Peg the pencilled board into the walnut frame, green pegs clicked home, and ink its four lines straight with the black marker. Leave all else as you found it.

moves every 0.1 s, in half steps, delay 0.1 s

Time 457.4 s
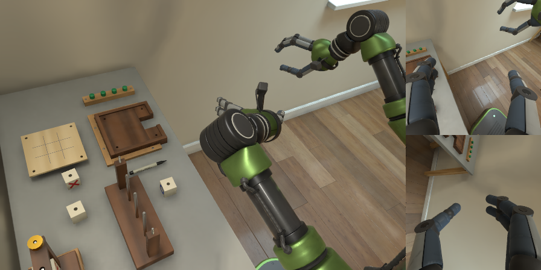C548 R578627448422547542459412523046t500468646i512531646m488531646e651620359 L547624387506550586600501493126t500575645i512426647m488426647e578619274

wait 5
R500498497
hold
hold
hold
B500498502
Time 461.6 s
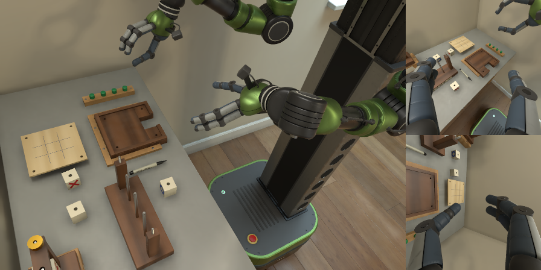C548 R469627432441547434469412465046t500468646i512531646m488531646e572620484 L522624389417550526530501595126t500575645i512426647m488426647e638619393

B501495507
hold
hold
hold
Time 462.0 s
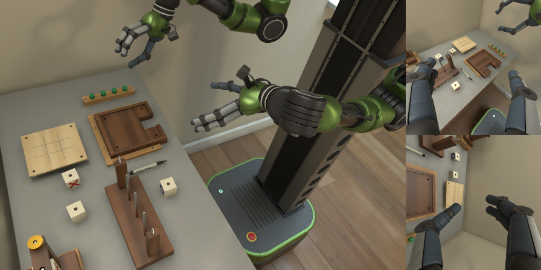C548 R467627430443547432470412464046t500468646i512531646m488531646e569620485 L521624389417550524528500596126t500575645i512426647m488426647e638619396

hold
hold
hold
R501504501 L501504501
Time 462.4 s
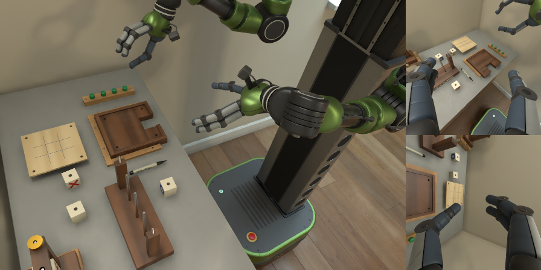C548 R468627430443547432470412464046t500468646i512531646m488531646e569620485 L522624388417550524528500596126t500575645i512426647m488426647e638619396

R504516502e500518500 L504518502e500518500
R504536502e500536500 L504536502e500536500
R503554500e501552501 L503554500e500550500
R500564500e504556502 L503564500e501556501
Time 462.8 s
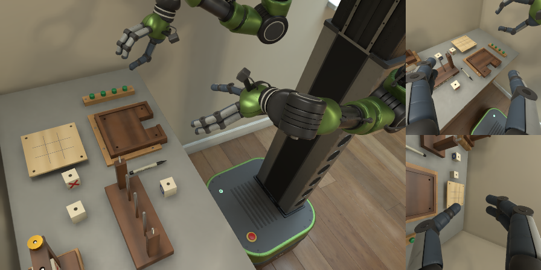C548 R468629430443547432470412464046t500468646i512531646m488531646e570622485 L522627389417550524528500596126t500575645i512426647m488426647e638621396

R500564500e503556500 L500564500e501556501
R503558500e501556501 L501558501e500556500
R504554502e500556500 L501554501e500556500
R504554502e500556500 L504554502e500556500
